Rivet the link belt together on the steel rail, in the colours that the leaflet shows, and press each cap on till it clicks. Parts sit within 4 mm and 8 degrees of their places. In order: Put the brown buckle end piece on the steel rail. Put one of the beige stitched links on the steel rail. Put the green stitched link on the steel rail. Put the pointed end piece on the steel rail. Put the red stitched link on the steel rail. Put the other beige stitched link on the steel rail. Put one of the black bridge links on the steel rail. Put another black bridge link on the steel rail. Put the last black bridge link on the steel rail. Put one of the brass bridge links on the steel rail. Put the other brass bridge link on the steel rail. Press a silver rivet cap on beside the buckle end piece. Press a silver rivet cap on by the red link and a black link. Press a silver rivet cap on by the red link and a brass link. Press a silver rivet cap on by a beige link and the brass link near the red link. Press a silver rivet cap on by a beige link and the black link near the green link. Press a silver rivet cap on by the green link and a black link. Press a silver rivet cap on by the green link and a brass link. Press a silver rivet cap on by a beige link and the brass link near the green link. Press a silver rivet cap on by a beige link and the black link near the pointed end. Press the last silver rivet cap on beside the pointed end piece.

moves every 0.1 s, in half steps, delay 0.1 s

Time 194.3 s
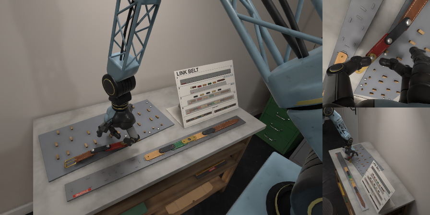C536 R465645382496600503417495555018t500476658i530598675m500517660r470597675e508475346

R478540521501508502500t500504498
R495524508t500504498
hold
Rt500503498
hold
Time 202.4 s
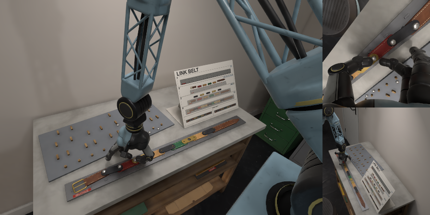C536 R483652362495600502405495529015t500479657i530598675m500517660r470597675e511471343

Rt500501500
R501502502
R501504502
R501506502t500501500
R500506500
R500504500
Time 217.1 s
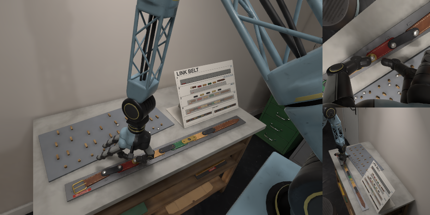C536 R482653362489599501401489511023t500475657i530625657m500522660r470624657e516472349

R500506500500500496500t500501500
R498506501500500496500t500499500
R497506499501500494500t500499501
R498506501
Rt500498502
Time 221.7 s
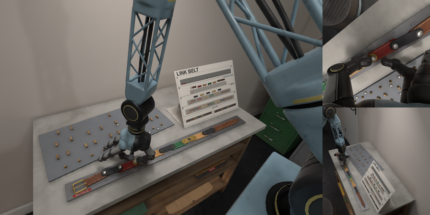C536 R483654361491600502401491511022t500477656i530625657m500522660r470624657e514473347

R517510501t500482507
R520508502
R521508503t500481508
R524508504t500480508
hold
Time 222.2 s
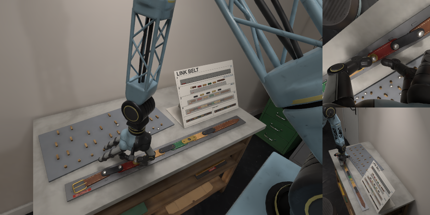C536 R483655361491600502401491511021t500478655i530625657m500522660r470624657e514473348

Rt500486506
Rt500492504
Rt500495504
Rt500496504
R502506499t500498504
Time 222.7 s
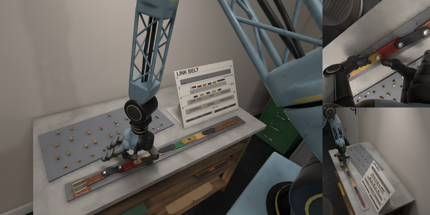C536 R486654362492600501401492511031t500468658i530625657m500522660r470624657e515472348

R502502499t500499504
R500498500t500500504
R500494500t500501503
R500486500t500502502
R500478500500500500500t500503500
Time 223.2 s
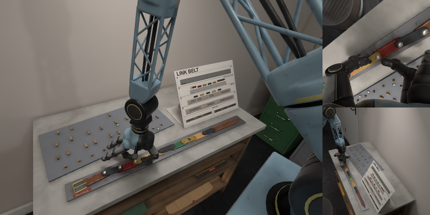C536 R486653362492600501401492511030t500469662i530625657m500522660r470624657e515472348

R499470498500500496500t500505497
R499466498499500491500t500505496
R497474499499500491500
hold
Rt500501499
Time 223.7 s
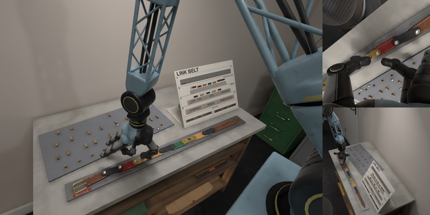C536 R486646362496600501401496511024t500475659i530625657m500522660r470624657e518466343

hold
Rt500498499m500502500
R495490496500506500500t500495499m500505500
R485478491500516500500t500493500m500507501
R464472480500530500500
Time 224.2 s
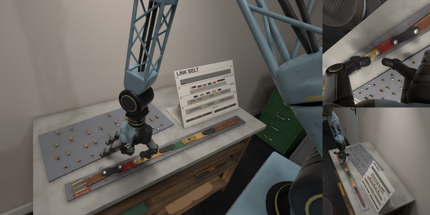C536 R485644361497600501401496516031t500472658i530625657m500526660r470624657e518465341

R446476471500542500500m500503500
R429486463500552500500
R420494456500558500500
R414504455500562500500
R415516452500564500500
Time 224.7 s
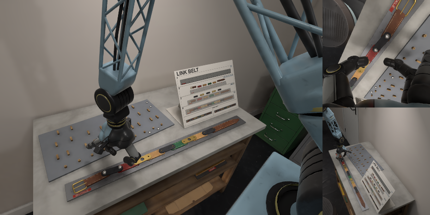C536 R469641353497600502416496554037t500469658i530625657m500529660r470624657e509464329

R423528457500558500500
R434538464501548502500
R454542477501534502500
R475540487500520500500
R490526495
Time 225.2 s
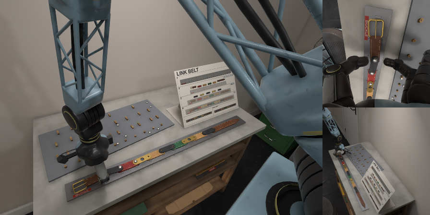C536 R453649344499600503447497585037t500468658i530625657m500529660r470624657e491472316

hold
R500500500501500502500
hold
hold
R500504500
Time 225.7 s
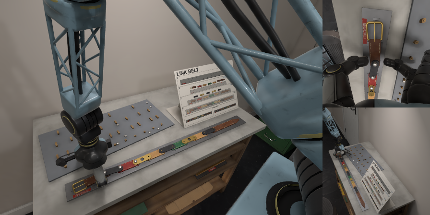C536 R452652344499600503448497586037t500468658i530625657m500529660r470624657e488475316

R500506500
R500508500
R500508500
R502508499
R502508499
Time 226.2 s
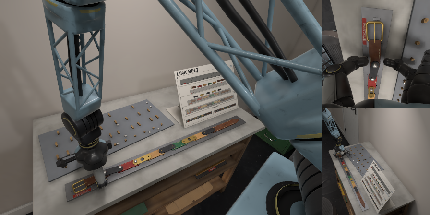C536 R452654344498600503448497586037t500468658i530625657m500529660r470624657e487476316

R500508500
R501508502
R500508500
R500508500
R500510500
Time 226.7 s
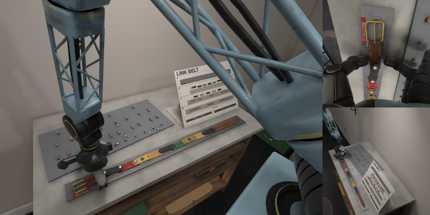C536 R452656344498600503448497586037t500468658i530625657m500529660r470624657e486478317

R500510500
hold
R500502500
R500500500
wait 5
Rt500505500m500497500
Rt500507500m500495500
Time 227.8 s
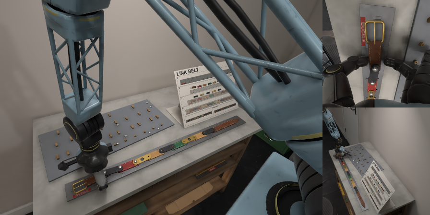C536 R452657344498600503448497586037t500469658i530625657m500529660r470624657e485479318

hold
Rm500495500
Rt500499500m500495500
Rt500499499i500498502m500497499r500498502
R500500500i500494505m500497498r500495505
Rt500503499i500493506m500496498r500493506
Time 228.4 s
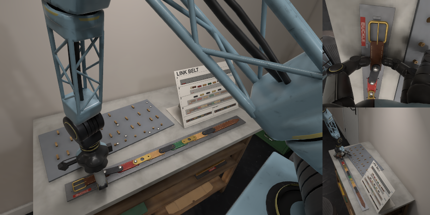C536 R452657344498600503448496586027t500473658i530625657m500524660r470624657e485479318

Ri500493506r500492506
Ri500492506r500493506
Rr500492506
Ri500497502r500492505
Ri500496502r500498501
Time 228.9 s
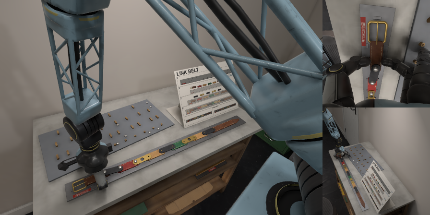C536 R452657344498600503448497586026t500474658i530613667m500523659r470613667e485479318

R501500497500502500500i500496503
R502502496500504500500
R502502496499506498500i500495503
R502502496i500498501
hold
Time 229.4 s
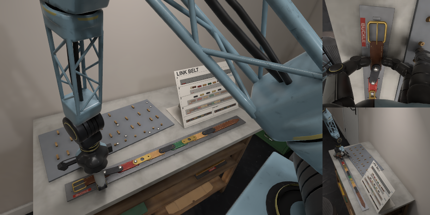C536 R452657343498600504450496587025t500475658i530609669m500523659r470609670e485479316

Ri500497501m500496499
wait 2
R502502499t500502499m500495499
R502500499500502500500i500499501
R501500497497504499500i500500501r500506496
R500500496496506498500
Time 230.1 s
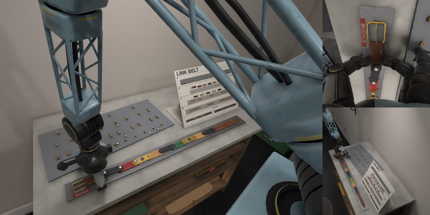C536 R452657343498600504451496587025t500475657i530607670m500523660r470608670e485478316

R501500497496506498500
R502502496497506499500t500503499m500495498
R503504498t500504498i500498501m500493497r500499500
R502506499499504498500t500505498i500497502m500493497r500497502
R502506499i500495503m500492497r500496502
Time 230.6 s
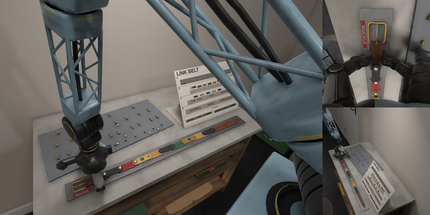C536 R452657342499600502455498589024t500475657i530609669m500522660r470613667e485479316

Ri500493504r500493505
Rr500492505
Ri500493504r500492505
Rt500504498i500494503m500494497r500497502
R502502499t500501499i500499501m500498499r500501500
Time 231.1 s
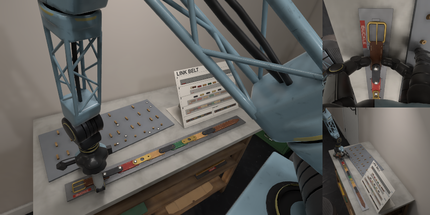C536 R452657342499600503455497589024t500475658i530608670m500522660r470608670e485479316

Rt500499500i500501500m500501500r500502499
R502500499496500498500r500501499
Rt500498500m500501500r500501499
Rt500498500i500501499m500502500
Rt500496500i500502499m500504500
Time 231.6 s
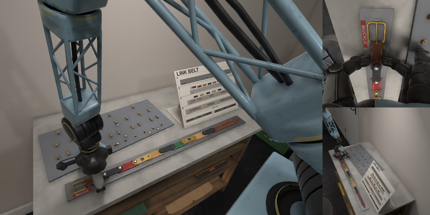C536 R452656342499600503455497589026t500474658i530609669m500523660r470609670e485478316

Rt500496500m500504500
Ri500500499r500503498
Ri500498501
R501498502i500497501r500503497
R501482502r500502498
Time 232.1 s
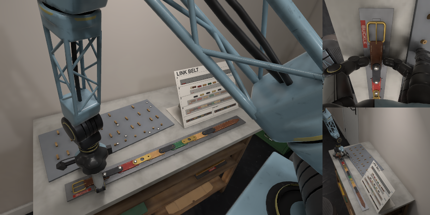C536 R452657342499600502455498589034t500470657i530610668m500527661r470610669e485478316

R503460508i500498501
R506440532500492500500i500504497m500501500r500506496
R511436562500484500500i500510493r500514490
R518448595501478502500i500512492r500511492
R523468618501476502500i500510492
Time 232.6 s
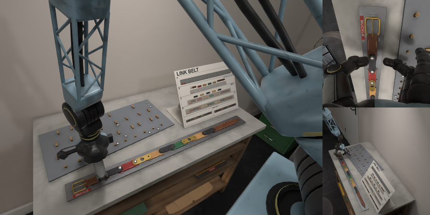C536 R454646348499600502451498587035t500470657i530611667m500528661r470611668e492471317

R525490629501474502500i500507494r500505496
R525508629501472502500i500504497r500505496
R523526611502476503500r500505496
R518538588504480502500r500505495
R512544556503488501500r500504496
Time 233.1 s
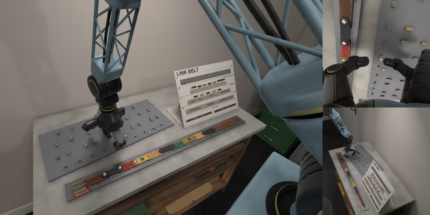C536 R460645381497600503431495572035t500470657i530623659m500528661r470621661e504476341

R504538528501494502500r500504496
R502522511501498502500i500501499
hold
R500500500
hold
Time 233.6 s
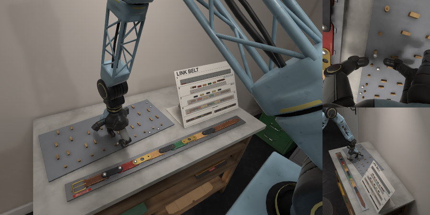C536 R461652387496600504428495569035t500470657i530624657m500528661r470621661e503480346

Rt500502500m500498499r500504496
R500504500t500505500m500494499
R500508500
R500510500m500495500
R500510500t500503500m500495500
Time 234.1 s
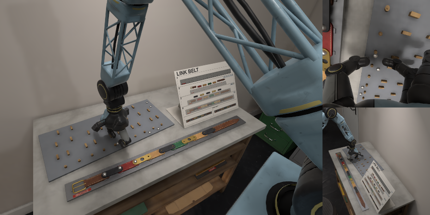C536 R461653387496600504428494569027t500473657i530625657m500523660r470620661e503481347

R500510500
R500510500t500503500
R500510500t500503500
R500508500t500499500
R500508500t500501499i500497502m500496499r500503497
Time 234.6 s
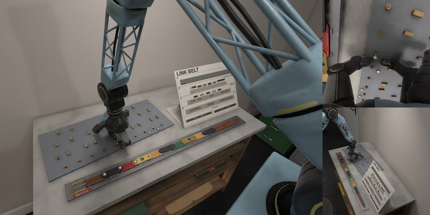C536 R461655387496600504428494569020t500476658i530625657m500519660r470620661e502482347

R500510500t500501500i500501500m500500501r500505496
R502510499t500501500i500501500m500499500
R500508500t500503499i500499502m500497499r500503497
R500504500t500502500i500500501m500501500r500504496
R500502500
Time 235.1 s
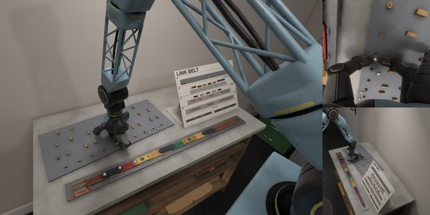C536 R461658387496600504428494569016t500478657i530624658m500517659r470621660e501484348

Ri500501499r500503497
hold
Rt500501501m500499501r500504496
Rt500505500m500495500
Ri500502498m500495500
Rm500495500
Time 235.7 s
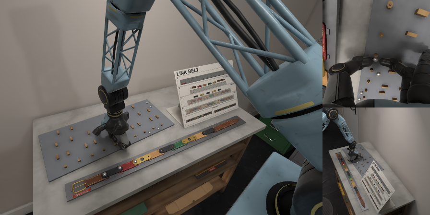C536 R461658387496600504428494569012t500481658i530623659m500516660r470619662e501484348

Rt500504500m500495500
Rt500498501m500499500
Rt500500499i500502498m500497498r500504496
Rt500501499i500499501m500496497r500502499
R502500499i500497503r500499501
R502488499t500503499i500496503m500496499r500498501
R500474500i500496503r500497503
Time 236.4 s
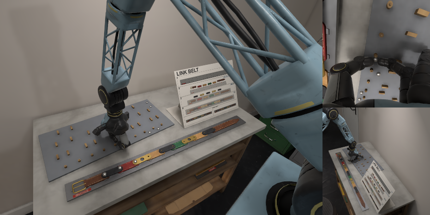C536 R461658387496600504428494569007t500483657i530621661m500513659r470620661e501484348

R500462500i500496503r500497503
R500462500t500504498i500493505m500494497r500493505
R500476500t500505498i500492506m500493497
Ri500492505m500492496r500495503
Ri500492505r500501500
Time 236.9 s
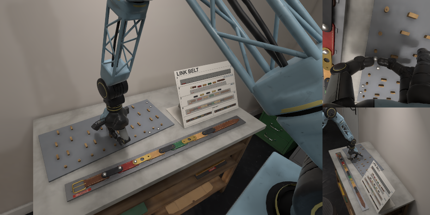C536 R461650387496600504428494569006t500483658i530611668m500513660r470607671e504479345

Rt500505497r500503498
R500496500i500493504
R507484496500498500500i500494503r500499500
R516470492500494500500i500495503r500497501
R539462482500488500500i500496502r500496502
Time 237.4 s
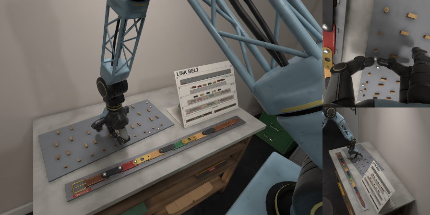C536 R462648386496600504427494568006t500483658i530601674m500513660r470607670e506476344

R559464474500484500500i500496502r500494503
R582474462500478500500i500498501r500493504
R596486453499474498500i500498501
R603502449497474499500i500498500r500495502
R599518454497474499500
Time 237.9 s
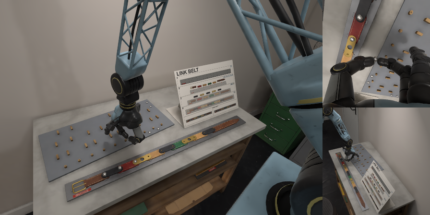C536 R481642377495600504416494554006t500483658i530597676m500513660r470599675e519466343

R582534462499478498500
R560542471500482500500i500499500r500497501
R536542482500490500500
R521534492499496498500
R507520496
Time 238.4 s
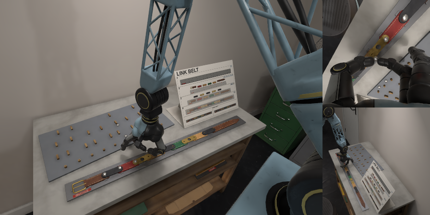C536 R497651369494600503409494540006t500483658i530595676m500513660r470595676e521469350

hold
R500500500500500500500
hold
hold
R503502501502500503500
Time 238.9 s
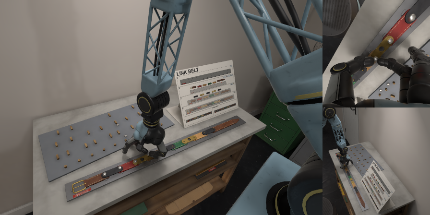C536 R497652369495600502408495540006t500483658i530594676m500513660r470595676e521470350

R504504500503500505500
R504506500503500505500
R500506500
R500508500
R500506500
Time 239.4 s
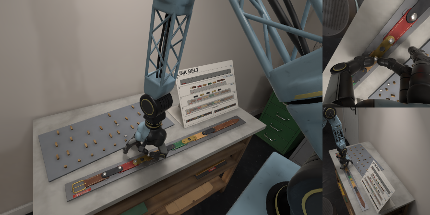C536 R498653369492600504409491540006t500483658i530594676m500513660r470594676e521471351

R500504500t500506497m500492497
Rm500493497
hold
R500500500m500492496
hold
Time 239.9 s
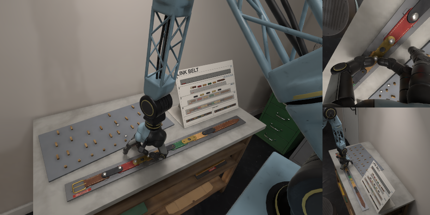C536 R498654369492600504409491540005t500484658i530594676m500513661r470594676e521471352

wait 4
R500504500
R498508501
R498512501
R498514501
hold
hold
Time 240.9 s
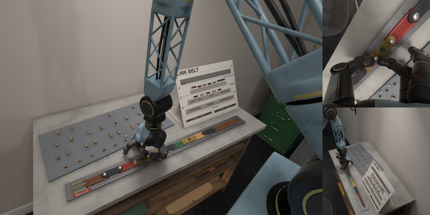C536 R498655369492600504409491540006t500484657i530594676m500513660r470594676e520472352

hold
R500506500t500502499m500496498
R500502500t500500501m500499500
R500502500t500499500m500501500
hold
Rt500498500m500502500
R500500500t500498500i500502499m500503500r500502499
Rt500495500m500505500
Rt500497500i500510495m500505500r500510495
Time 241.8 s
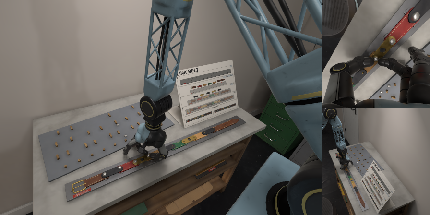C536 R498655369492600504409491540010t500482657i530595676m500515660r470595676e520472352

Ri500519490r500516491
Ri500518490r500517490
Ri500515490r500516490
Ri500512491r500512492
R500498500t500500501i500510492r500510493
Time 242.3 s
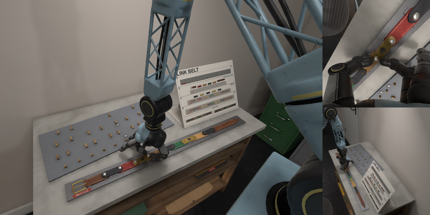C536 R498655369492600504409491540017t500479657i530616664m500519660r470615664e520472352

R498482501r500507494
R496462505500502500500
R480446520499508498500
R459444540499516498500i500501499
R433456566499522498500r500501499
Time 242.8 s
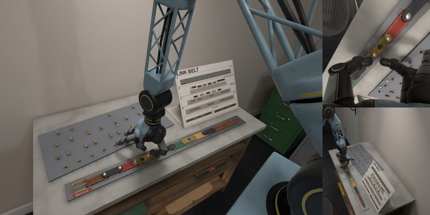C536 R496648371492600504410491542017t500479658i530624658m500519660r470624658e523467348

R420472582499526498500
R412494589496528498500
R416512587499528498500
R429530574499524498500
R442540558500518500500
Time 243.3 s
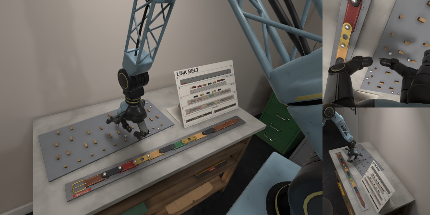C536 R475644393496600504423494563017t500479658i530625657m500519660r470624657e515474350

R464542537500512500500
R481536519
R493522504
hold
hold
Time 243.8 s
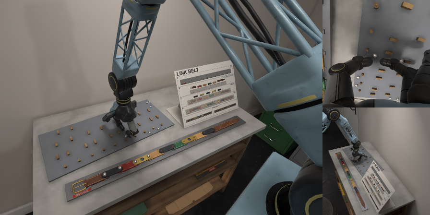C536 R468652399497600503427496569017t500479658i530625657m500519660r470625657e509482354

hold
hold
R503504501
R503508501
R502510499
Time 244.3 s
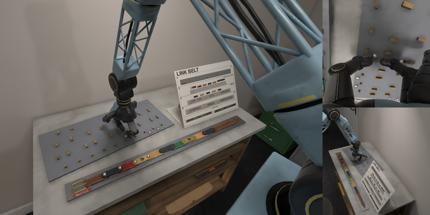C536 R469652399496600503427495568017t500479658i530625657m500519660r470625657e509482355

R500510500
R500508500
R500508500
R500508500
R500510500
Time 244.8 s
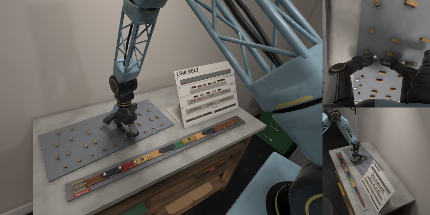C536 R469655399496600503427495568017t500479658i530625657m500519660r470625657e508484355

R500510500
R500510500
R500510500
R500510500
hold
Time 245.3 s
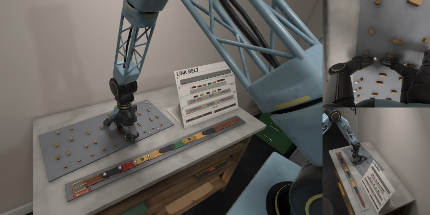C536 R469657399496600503427495568017t500479658i530625657m500519660r470625657e508485356

R500500500
Rt500499500
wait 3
Rt500499501
Rt500500501
Rt500504500m500496500
Rt500505500
Rm500496500
Rt500504500m500495500
